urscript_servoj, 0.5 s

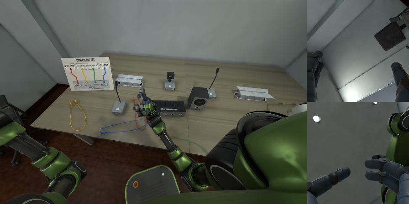R joints -19 -6 115 -3 48 -40, 394 -39 1140, -29 39 87, -90 21 -39, 24, tips 0 -21 129, 12 20 130, -12 20 130. L joints 35 26 123 -27 -87 -36, 570 629 1125, 82 57 4, -39 60 -70, 126, tips 0 75 145, 12 -74 147, -12 -74 147. Torso joints 475. Base. Camera 106 -20 1476, 60 -18 -78, -28 -96 0
servoj([-0.3327, -0.1088, 2.0152, -0.0546, 0.8383, -0.6996]) # right
rq_move(207) # right
set_thumb([0.000, -0.021, 0.129]) # right
set_index([0.012, 0.020, 0.130]) # right
set_middle([-0.012, 0.020, 0.130]) # right
servoj([0.6181, 0.4478, 2.1412, -0.4712, -1.5172, -0.6351]) # left
rq_move(0) # left
set_thumb([0.000, 0.075, 0.145]) # left
set_index([0.012, -0.074, 0.147]) # left
set_middle([-0.012, -0.074, 0.147]) # left
set_torso([0.475])
set_base([0.000, 0.000, 0.0000])

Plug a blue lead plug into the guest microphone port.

servoj([-0.4029, -0.2346, 2.1266, 0.0241, 0.3756, -1.0084]) # right
rq_move(203) # right
set_thumb([0.000, -0.022, 0.129]) # right
set_index([0.012, 0.021, 0.130]) # right
set_middle([-0.012, 0.021, 0.130]) # right
servoj([0.6175, 0.4481, 2.1402, -0.4718, -1.5167, -0.6347]) # left
set_base([0.000, 0.000, -0.0001])
